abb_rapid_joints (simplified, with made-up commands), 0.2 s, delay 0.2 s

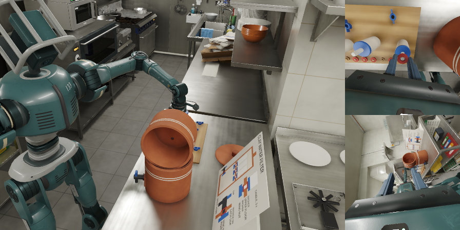R joints 114 122 -104 79 -16 100 5, 239 -539 360, 52 85 -5, -4 -4 -100, 46. L joints 112 85 -122 104 -90 80 25, 376 463 155, -2 0 -100, 11 -99 0, 27. Torso joints 489. Base. Camera 923 -566 919, -42 75 -51, 86 51 4
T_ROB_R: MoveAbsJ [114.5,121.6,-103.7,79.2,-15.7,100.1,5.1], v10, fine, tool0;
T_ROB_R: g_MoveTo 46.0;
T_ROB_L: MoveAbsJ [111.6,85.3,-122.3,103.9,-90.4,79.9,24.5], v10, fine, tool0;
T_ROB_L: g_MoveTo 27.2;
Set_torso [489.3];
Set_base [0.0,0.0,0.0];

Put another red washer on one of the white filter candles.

T_ROB_L: MoveAbsJ [110.2,85.0,-122.9,103.6,-90.9,78.0,24.6], v30, fine, tool0;
T_ROB_L: g_MoveTo 0.6;
